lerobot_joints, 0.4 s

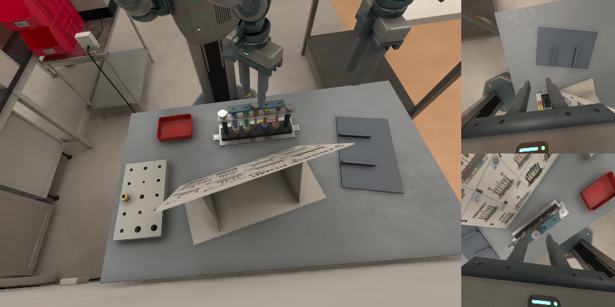R joints 134 8 -127 88 -42 70 117, 596 -9 198, -1 0 -100, -87 -49 0, 44. L joints 109 39 -89 86 104 -104 -56, 647 263 212, 0 0 -100, 97 -25 0, 42. Torso joints 574. Camera 992 -161 659, -47 6 -88, 32 94 -10
{"right_j1.pos": 133.5, "right_j2.pos": 7.6, "right_j3.pos": -127.0, "right_j4.pos": 87.7, "right_j5.pos": -42.2, "right_j6.pos": 70.3, "right_j7.pos": 117.2, "right_grip.pos": 35, "left_j1.pos": 109.1, "left_j2.pos": 39.3, "left_j3.pos": -89.0, "left_j4.pos": 86.0, "left_j5.pos": 104.0, "left_j6.pos": -103.6, "left_j7.pos": -55.7, "left_grip.pos": 33, "t1.pos": 574.1}

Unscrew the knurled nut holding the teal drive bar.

{"right_j1.pos": 134.0, "right_j2.pos": 6.1, "right_j3.pos": -128.1, "right_j4.pos": 86.3, "right_j5.pos": -40.7, "right_j6.pos": 70.1, "right_j7.pos": 124.1, "right_grip.pos": 35, "left_j1.pos": 109.1, "left_j2.pos": 39.3, "left_j3.pos": -89.0, "left_j4.pos": 85.9, "left_j5.pos": 104.1, "left_j6.pos": -103.6, "left_j7.pos": -55.7, "left_grip.pos": 33, "t1.pos": 573.4}
